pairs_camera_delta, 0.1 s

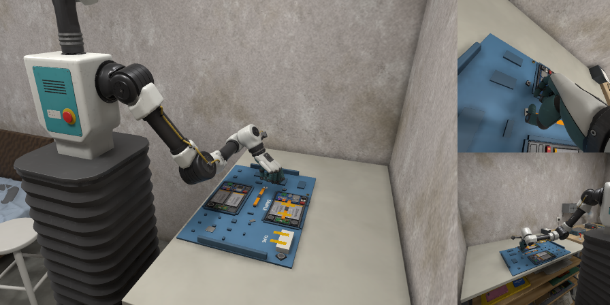R 173 128 1312, -2 91 41, 84 24 -48, 10, tips 17 29 106, 18 65 108, 7 43 74, -10 41 66, -21 39 60. Base. Camera 682, 0 -91 -40

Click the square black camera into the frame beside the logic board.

position x=+38 y=+8 z=-2 rotation rx=-0.4 ry=+2.7 rz=+0.1 grip=-1 thumb thumb_x=+0 thumb_y=+0 thumb_z=+0 index index_x=+0 index_y=+0 index_z=+0 middle middle_x=+0 middle_y=+0 middle_z=+0 ring ring_x=+0 ring_y=+0 ring_z=+0 little little_x=+0 little_y=+0 little_z=+0 | base forward=+0 left=+0 turn_left=+0.0
